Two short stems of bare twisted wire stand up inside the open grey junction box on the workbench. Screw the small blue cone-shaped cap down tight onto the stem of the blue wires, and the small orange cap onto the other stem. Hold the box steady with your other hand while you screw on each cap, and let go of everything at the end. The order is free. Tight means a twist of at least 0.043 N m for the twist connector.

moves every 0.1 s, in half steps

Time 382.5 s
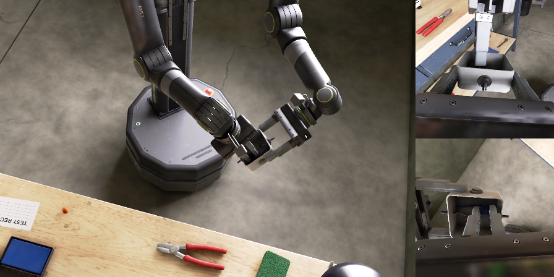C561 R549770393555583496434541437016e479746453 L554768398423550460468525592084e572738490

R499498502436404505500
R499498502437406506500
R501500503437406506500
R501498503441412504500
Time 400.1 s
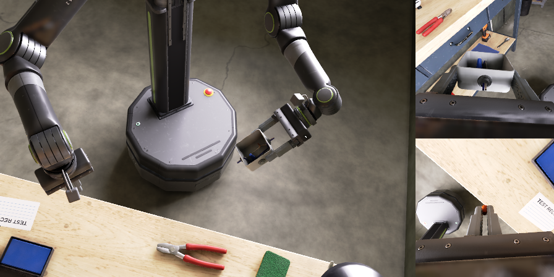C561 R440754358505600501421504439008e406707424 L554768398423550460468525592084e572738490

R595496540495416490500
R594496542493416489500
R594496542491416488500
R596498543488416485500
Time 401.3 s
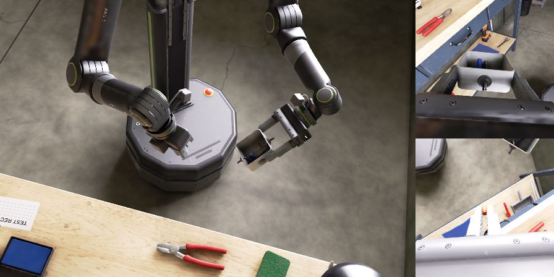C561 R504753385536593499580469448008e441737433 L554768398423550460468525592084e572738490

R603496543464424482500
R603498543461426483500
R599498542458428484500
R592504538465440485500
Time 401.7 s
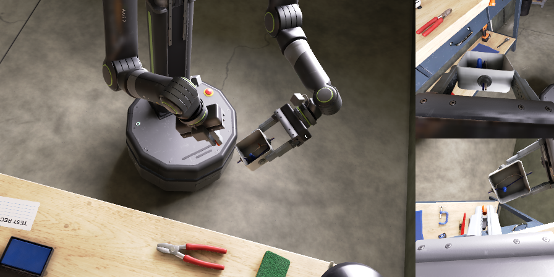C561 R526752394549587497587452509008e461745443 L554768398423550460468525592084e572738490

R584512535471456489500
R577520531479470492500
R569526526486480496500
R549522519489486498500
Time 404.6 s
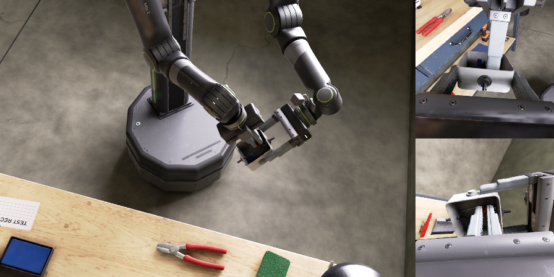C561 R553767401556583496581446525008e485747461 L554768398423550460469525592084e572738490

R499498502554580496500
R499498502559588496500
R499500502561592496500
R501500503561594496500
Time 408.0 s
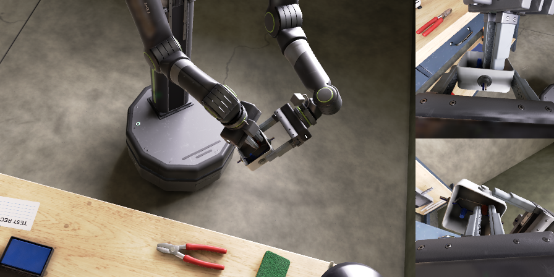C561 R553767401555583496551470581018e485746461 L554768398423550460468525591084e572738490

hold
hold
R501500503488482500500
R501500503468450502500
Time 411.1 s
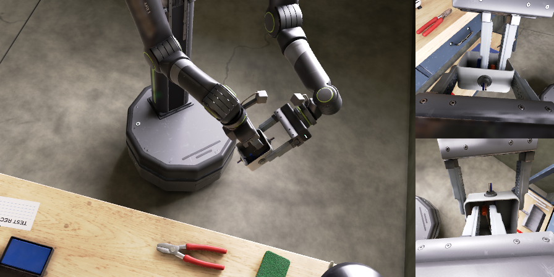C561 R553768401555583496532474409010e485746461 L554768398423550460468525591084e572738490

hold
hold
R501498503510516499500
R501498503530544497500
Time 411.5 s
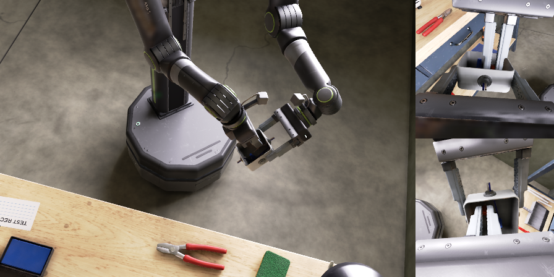C561 R553768401555583496523480405008e485746462 L554768398423550460468525592084e572738490

R501498503544566497500
R499498502553578495500
R499498502555586494500
R499498502557588495500
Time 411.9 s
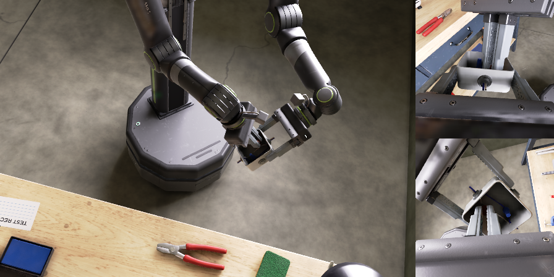C561 R553768401555583496464519409008e485746462 L554768398423550460468525591084e572738490

R501498503557586495500
R501498503558586494500
R501498503558588494500
R499498502557586495500
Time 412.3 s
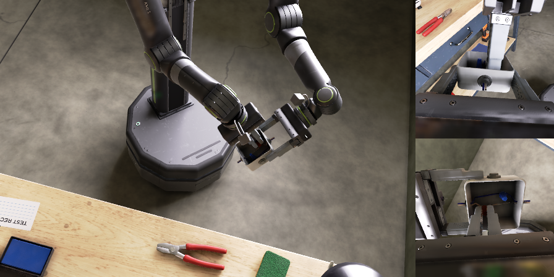C561 R554768401555583496421551465008e485746462 L554768398423550460469525592084e572738490

R499498502557586495500
R499498502558588494500
R501498503558588494500
R501498503557586495500
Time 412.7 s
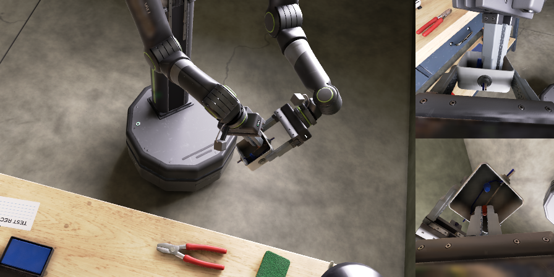C561 R554768401555583497425551542008e485746461 L554768398423550460469525592084e572738490

R501498503557586495500
R501498503557588495500
R499498502557588495500
R499498502557586495500
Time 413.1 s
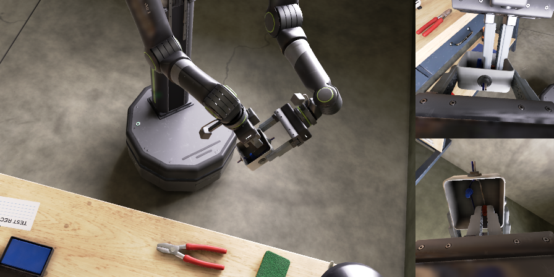C561 R554768401555583497474521594008e485746461 L554768398423550460469525592084e572738490

R501498503558586494500
R501498503557588495500
R501498503554584496500
R501498503550576496500
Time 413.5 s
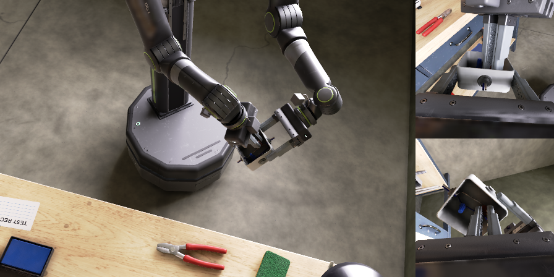C561 R554768401556583497536480591008e485746461 L554768398423550460469525592084e572738490

R499498502537556497500
R499498502517526499500
hold
hold
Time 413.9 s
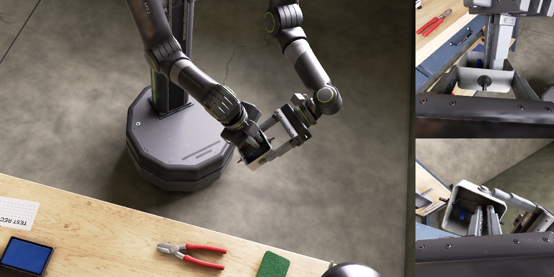C561 R554768401556583497551469580008e485746461 L554768398423550460468525592084e572738490

R501498503498500499510
R501498503500500500508
R501498503500500500500
hold
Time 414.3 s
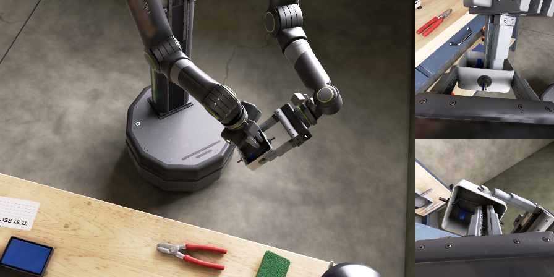C561 R554768401556583497552469580008e485746461 L555768398423550460469525592084e572738490

hold
hold
R498500503496494500500
R498500503480470502500
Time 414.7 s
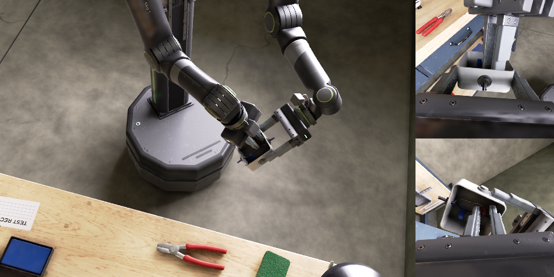C561 R554768402556583497548471583016e485746462 L554768398423550460468525592084e572738490

R499498502460442504500
R499498502449422503500
R499498502443412505500
R499498502440410505500
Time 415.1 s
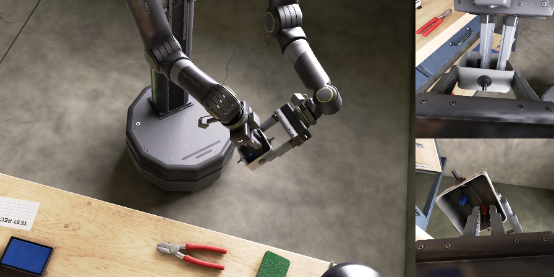C561 R554768401555583497491510599016e485746461 L554768398423550460468525592084e572738490

R499498502439410504500
R499500502439410504500
R499500502440408505500
R498498503440408505500
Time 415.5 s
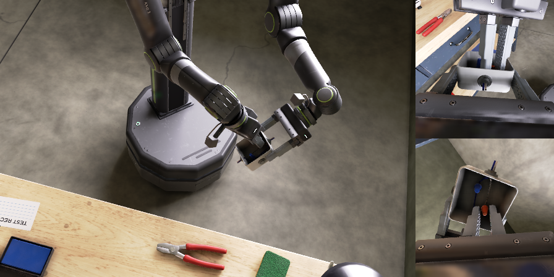C561 R554768401555583497433547558016e485746461 L554768398423550460468525591084e572738490

R499498502439410504500
R501498503440410505500
R501498503440410505500
R499498502440410505500
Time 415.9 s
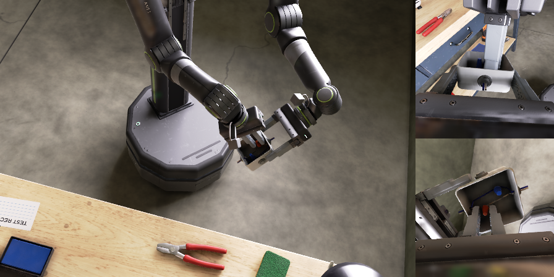C561 R554768401555583496418553480016e486746462 L554768398423550460468525591084e572738490

R499500502441410504500
R499498502444416503500
R499498502453428504500
R498498503472458504500
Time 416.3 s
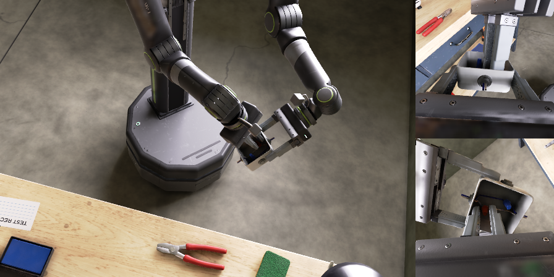C561 R554768401555583497446532422016e485746461 L554768398423550460468525592084e572738490

R499498502490486501500
hold
hold
R501498503500500500484
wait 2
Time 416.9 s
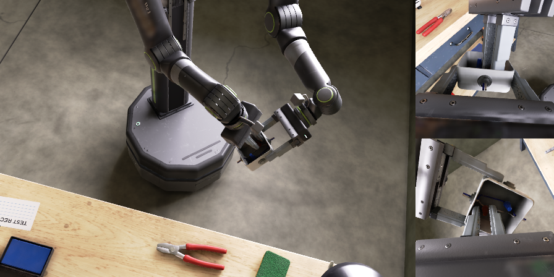C561 R554768401555583496448531420016e485746461 L554768398423550460468525592084e572738490

hold
hold
hold
R498500503503504499500
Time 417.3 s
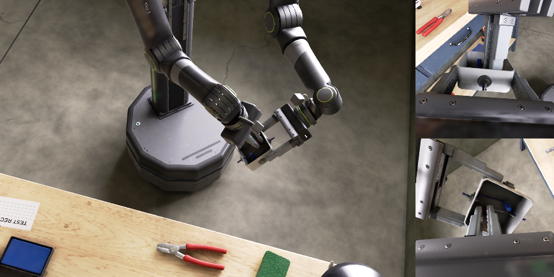C561 R554768401555583496448531420008e485746461 L554768398423550460469525592084e572738490

R498500503518528497500
R499500502537556497500
R499498502549574497500
R501498503554582496500
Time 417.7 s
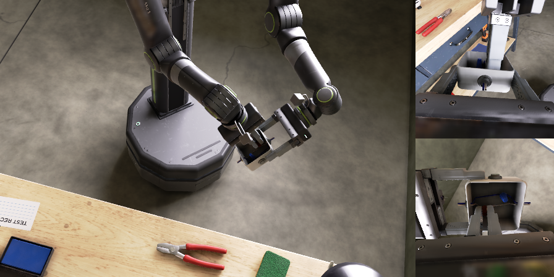C561 R554768401555583496422550462008e485746461 L554768398423550460469525592084e572738490

R500498504556584497500
R500498504557584495500
R501500503555584494500
R501500503557586495500
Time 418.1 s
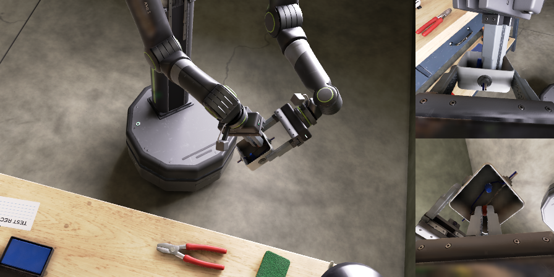C561 R554768401555583496423553537008e485746462 L554768398423550460469525592084e572738490

R500498504557584495500
R500498504557584495500
R501498503557584495500
R501498503557586495500
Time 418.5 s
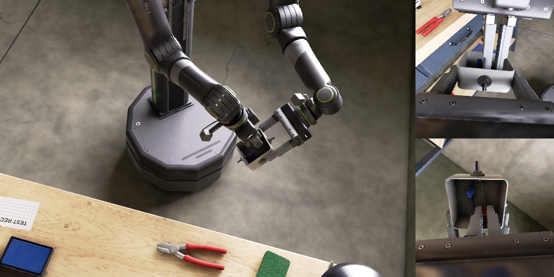C561 R554768401555583497468525592008e485746461 L555768398423550460469525592084e572738490

R501498503557586495500
R501498503555584494500
R501498503551578494500
R501498503544566497500
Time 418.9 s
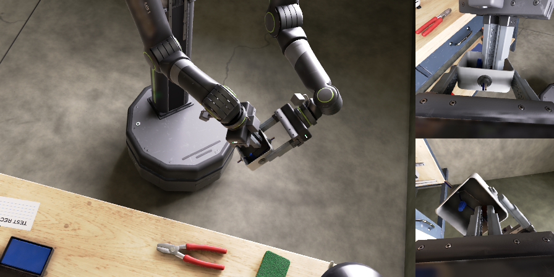C561 R554768401556583496527486595008e485746462 L554768398423550460469525592084e572738489

R501498503527540498500
R499498502510516499500
hold
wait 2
R501500503
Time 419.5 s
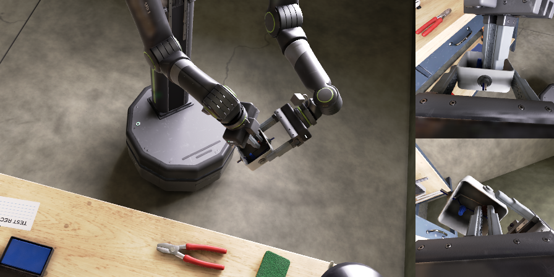C561 R554768401556583496538478590009e485746461 L554768398423550460469525592084e572738489

R501500503500500500510
R501498503500500500509
hold
hold
R496496502496494500500
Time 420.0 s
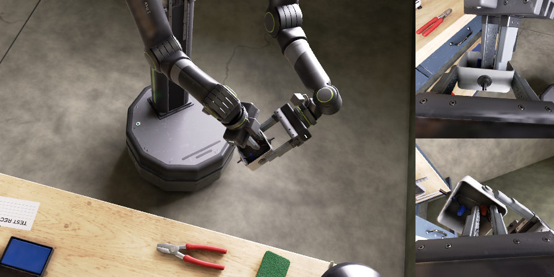C561 R554768401556583497538478590018e485746462 L554768398423550460468525591084e572738490

R493492503488482500500
R489486503477468502500
R486480503467450503500
R483476504460440504500
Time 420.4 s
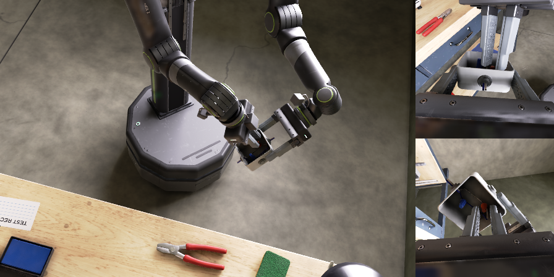C561 R552765402556583497515494599018e484747461 L554768398423550460468525591084e572738490

R485474502458440503500
R488480504467450503500
R491486504477464502500
R494492501487480502500
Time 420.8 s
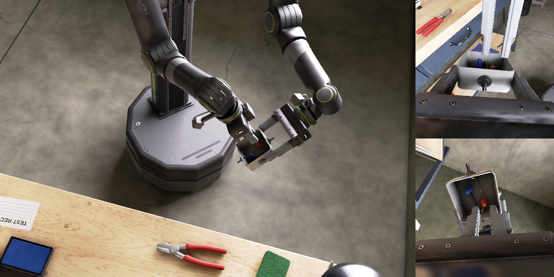C561 R549761402555583497478519596018e483747460 L554768398423550460468525592084e572738490

hold
hold
hold
R496498502492482497540
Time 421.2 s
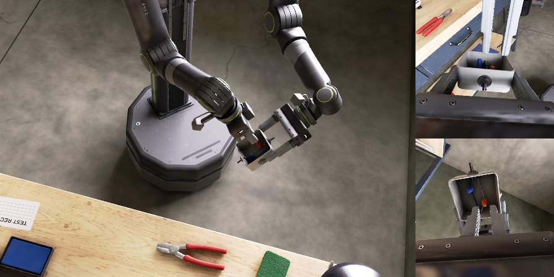C561 R549761402555583497475521595018e483747459 L554768398423550460468525592084e572738490

R493500500484462495540
R488502497474438489540
R483502497463418484540
R482502496457412478540
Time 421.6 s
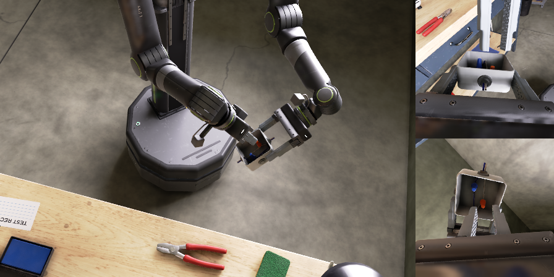C561 R547761401561579507440540569033e475747453 L554768398423550460468525591084e572738490

R482502496453412473540
R482502496449414468540
R482502496448416463540
R481502493444422458534
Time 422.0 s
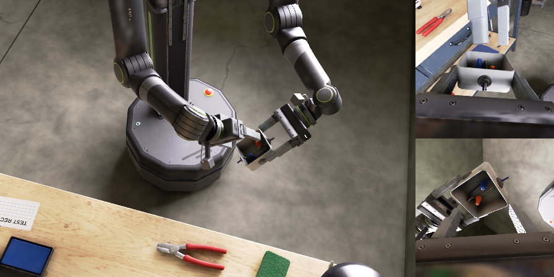C561 R543762399569569522429571502091e465745445 L554768398423550460468525591084e572738490

R479500492440426453500
R478500494436432451500
R481500493434438447500
R480502490429444444500
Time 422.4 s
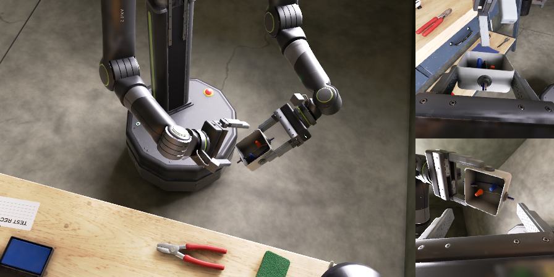C561 R538763397579553532474575439110e456743441 L554768398423550460468525592084e572738490

R480502490425452442500
R484500492423460443500
R486500492418468442500
R492502490414478445500
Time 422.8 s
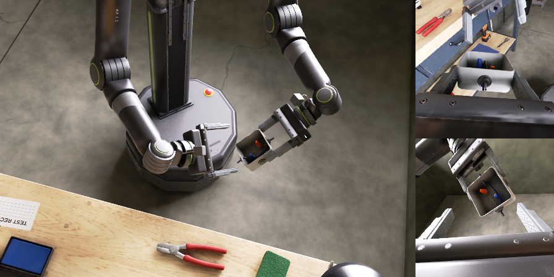C561 R534763394588534533524528407110e450743441 L554768398423550460468525592084e572738490

R500506493416486450500
R514514500443492467500
R528524503473496486500
R542526505489498495500
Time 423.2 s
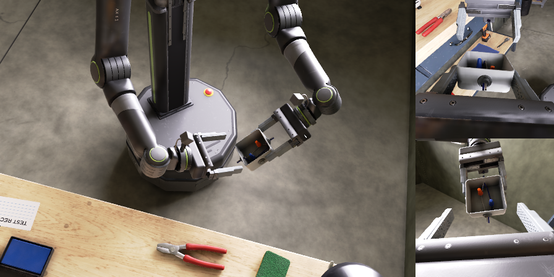C561 R537767393594523527531480407110e452744443 L554768398423550460468525592084e572738490

R544524508494500499500
R541520509494500499500
R536518510494500499500
R528512508497500498500
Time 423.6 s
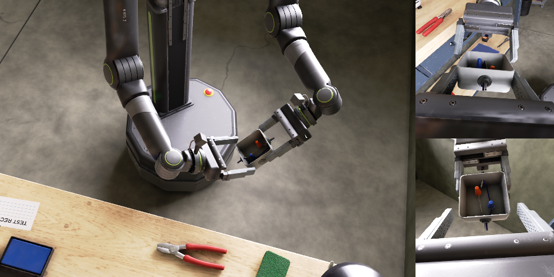C561 R546772394594522526531475408110e460745444 L554768398423550460468525592084e572738490

R517506506498500499500
hold
R501500503
hold
hold
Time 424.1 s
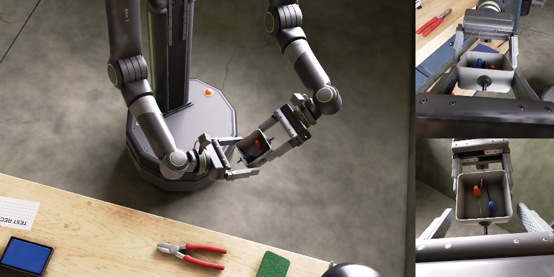C561 R548773395594522526531475408110e462745444 L554768398423550460468525592084e572738490

R501498503500500500460
R501498503500500500460
R501498503498500499460
hold
R501498503500500500460
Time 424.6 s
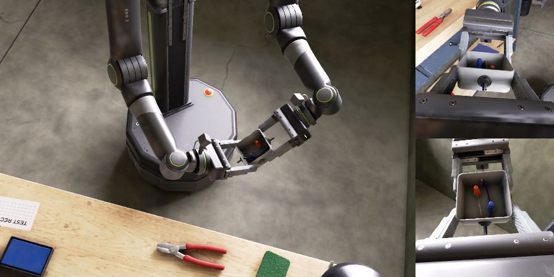C561 R548773395594522526531474409085e462745444 L554768398423550460468525591084e572738490

R501498503500500500460
R501496503500500500490
R501498503500500500490
R501498503500500500490
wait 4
L501498503500502500525
hold
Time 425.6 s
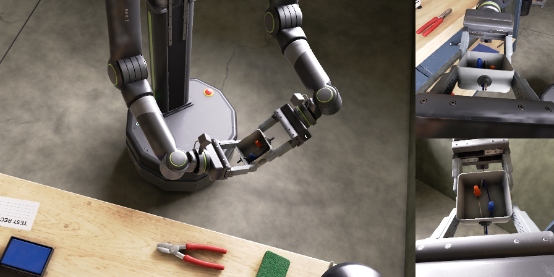C561 R548773395594522526531474408085e462745444 L554768398423550460469525592084e572738489

L500498504
hold
hold
hold
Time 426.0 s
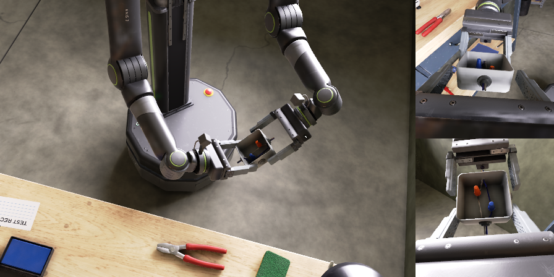C561 R548773395594522526531474409085e462745444 L554768398423550460469525592109e572738489

R491496499 L504494505
R479494492 L514490508
R460490480 L526484516
R442482469 L536474522
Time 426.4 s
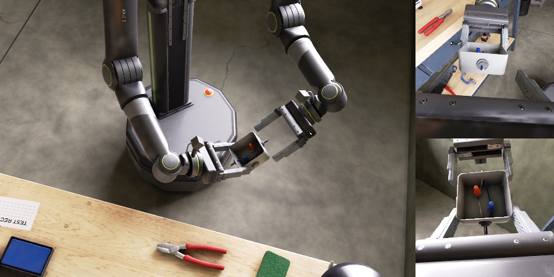C561 R542772391594522526531474409085e459744442 L558765400423550460469525592109e574738490

R425472458503504507500 L541470525
R411462450506510518500 L544470525
R405454448508514521500 L537474520
R403450447510514522500 L524482515
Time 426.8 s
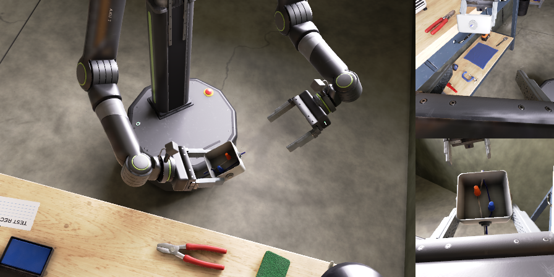C561 R522764379592533520527483405085e443739436 L567760404423550460469525592109e580739494

R403450447509516524500 L513490510
R404448450509518524500
R401454451509522527500 L502498504
R396468448510526530500
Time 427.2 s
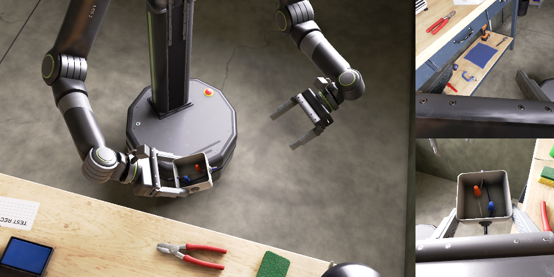C561 R500754367586550509514494401085e425728430 L568759405423550460469525592109e582739494

R392482447508530529500
R390490446506532528500
R388494445505532522500
R388494445503532518500
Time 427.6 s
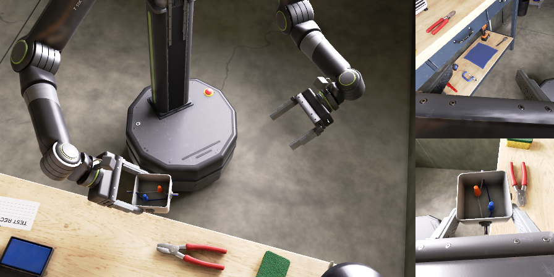C561 R475752354575566493491500400085e411716428 L568759405423550460469525592109e582739494

R394502446502532513500
R406518451500530507500
R429536466500522504500
R461550483499512502500
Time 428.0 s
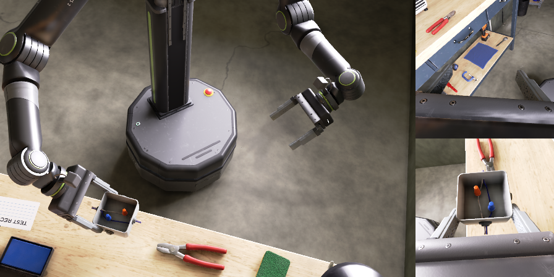C561 R457758344569569480472500404085e406710428 L568759405423550460469525592109e582739494

R486560496
R497564501
R501554503
R502536504499502502500
